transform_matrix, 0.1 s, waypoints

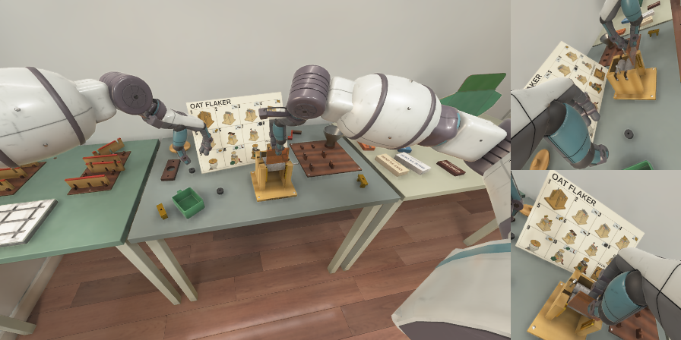R 627 -374 198, 0 -1 -100, 93 -36 1, 0, tips 22 47 153, 30 68 155, 6 68 154. L 741 -129 193, 0 0 -100, -33 95 0, 48, tips 21 -24 153, 30 -92 155, 6 -92 154. Base. Head -30 41. Camera 210 -42 566, 65 -38 -66, -51 -86 0
right matrix: 0.355 0.935 0.003 0.627 0.935 -0.355 -0.014 -0.374 -0.012 0.008 -1.000 0.198; gripper: 0.000; thumb: 0.022 0.047 0.153; index: 0.030 0.068 0.155; middle: 0.006 0.068 0.154
left matrix: -0.945 -0.327 -0.002 0.741 -0.327 0.945 0.000 -0.129 0.002 0.001 -1.000 0.193; gripper: 0.048; thumb: 0.021 -0.024 0.153; index: 0.030 -0.092 0.155; middle: 0.006 -0.092 0.154
base: 0.000 0.000 0.000
head: -0.531 0.722

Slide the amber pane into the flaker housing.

right matrix: 0.356 0.934 0.001 0.626 0.934 -0.356 -0.011 -0.374 -0.010 0.005 -1.000 0.189; thumb: 0.023 0.059 0.149; index: 0.029 0.061 0.152; middle: 0.006 0.064 0.153
left matrix: -0.941 -0.339 0.004 0.741 -0.339 0.941 0.006 -0.129 -0.006 0.005 -1.000 0.193; gripper: 0.047; thumb: 0.022 -0.023 0.153; middle: 0.006 -0.091 0.154
